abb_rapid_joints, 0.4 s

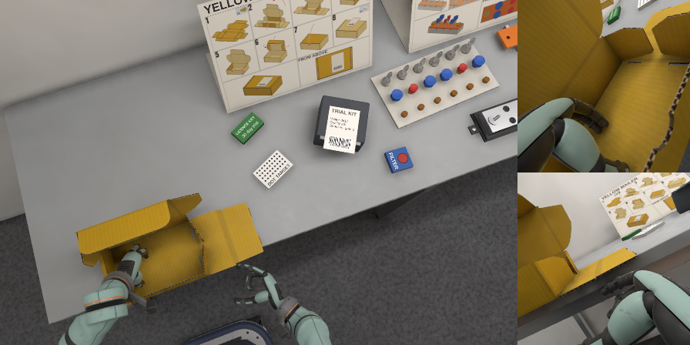R joints -27 14 -5 115 105 -30 -3, 330 -178 820, 40 88 -25, 92 -40 5, 44, tips 13 -2 105, 18 81 106, 5 28 71. L joints 37 19 -39 111 56 -111 74, 439 28 868, -10 0 -100, -94 33 9, 50, tips 13 -8 105, 18 -71 105, 4 -71 105. Torso joints 262. Base. Camera 281 -213 1932, 26 -9 -96, -34 -94 0
T_ROB_R: MoveAbsJ [-26.9,13.5,-4.9,114.6,104.8,-29.7,-3.3], vmax, fine, tool0;
T_ROB_R: g_MoveTo 44.0;
T_ROB_R: Set_thumb [12.9,-2.2,104.5];
T_ROB_R: Set_index [17.7,80.9,105.8];
T_ROB_R: Set_middle [4.6,28.0,71.3];
T_ROB_L: MoveAbsJ [37.1,18.7,-39.1,110.8,55.5,-111.5,74.0], vmax, fine, tool0;
T_ROB_L: g_MoveTo 50.3;
T_ROB_L: Set_thumb [12.8,-7.9,104.8];
T_ROB_L: Set_index [18.0,-70.7,105.3];
T_ROB_L: Set_middle [3.5,-71.1,104.8];
Set_torso [261.5];
Set_base [0.0,0.0,0.0];

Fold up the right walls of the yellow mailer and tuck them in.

T_ROB_R: MoveAbsJ [-24.0,16.9,-7.9,117.3,94.2,-26.1,8.4], vmax, fine, tool0;
T_ROB_R: g_MoveTo 43.6;
T_ROB_R: Set_thumb [12.5,-2.3,104.9];
T_ROB_R: Set_index [18.2,80.2,105.0];
T_ROB_R: Set_middle [4.6,27.9,72.1];
T_ROB_L: MoveAbsJ [36.9,18.5,-39.2,108.8,56.5,-110.6,73.2], vmax, fine, tool0;
T_ROB_L: g_MoveTo 58.0;
T_ROB_L: Set_thumb [12.1,-7.8,104.8];
T_ROB_L: Set_middle [3.7,-86.2,107.9];
Set_base [-0.1,0.0,0.0];
